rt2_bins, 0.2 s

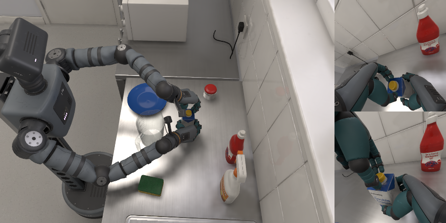R 603 56 53, -3 82 -57, 100 4 1, 49, tips 16 16 124, 22 79 125, 5 80 125, -12 80 122, -27 83 110. L 603 55 141, 0 0 -100, -87 -49 0, 37, tips 15 -20 124, 24 -73 126, 7 -73 126, -10 -40 65, -22 -39 59. Camera 545 -541 1059, -3 54 -84, 100 5 -1

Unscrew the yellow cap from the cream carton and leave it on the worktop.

0 128 128 128 128 128 128 166 128 128 128 128 128 128 128 128 128 128 128 128 128 128 128 128 129 128 129 128 54 155 128 128 128 128 128 128 128 128 128 128 128 128 128 128 129
